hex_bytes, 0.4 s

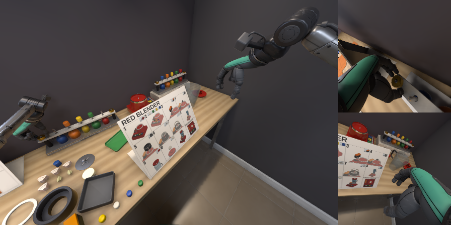R 218 205 387, -1 100 -1, -26 1 97, 63, tips 15 7 125, 24 85 125, 6 85 125, -10 40 66, -22 39 59. L -664 462 375, 0 100 1, 97 0 26, 37, tips 15 -21 125, 24 -73 126, 7 -72 125, -10 -40 66, -22 -39 59. Base. Head 0 36. Camera 572, 0 63 78, 100 0 0

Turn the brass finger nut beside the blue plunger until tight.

8008008008008008005868008008008008008008008008008008008008008008007FB8017FE800800800B107FF7BA8008008418008008287F7800800800800800800800800800800800
